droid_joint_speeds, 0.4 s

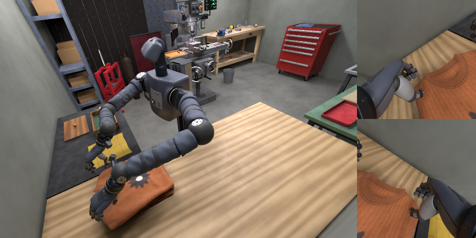R joints 74 -4 -73 79 32 -95 85, 584 123 931, 5 11 -99, 98 -20 3, 38, tips 15 21 124, 21 73 125, 4 74 125, -12 75 122, -27 76 109. L joints 111 60 -122 89 96 -37 19, 625 335 931, 1 -12 -99, -98 19 -3, 38, tips 15 -20 124, 21 -73 125, 4 -74 125, -12 -74 122, -28 -77 110. Torso joints 636. Base. Camera 559 807 1576, -48 -65 -59, -76 65 -10

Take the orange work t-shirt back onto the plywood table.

[0.01, 0.04, -0.19, -0.02, 0.07, 0.14, 0.13, 0.60, 0.000, 0.000, 0.000, 0.000, 0.000, 0.000, 0.000, 0.000, 0.000, 0.000, 0.000, 0.000, 0.000, 0.000, 0.000, -0.10, -0.02, -0.04, -0.02, -0.05, 0.13, 0.03, 0.60, 0.000, 0.000, 0.000, 0.000, 0.000, 0.000, 0.000, 0.000, 0.000, 0.000, 0.000, 0.000, 0.000, 0.000, 0.000, 0.001, 0.000, 0.000, 0.000]
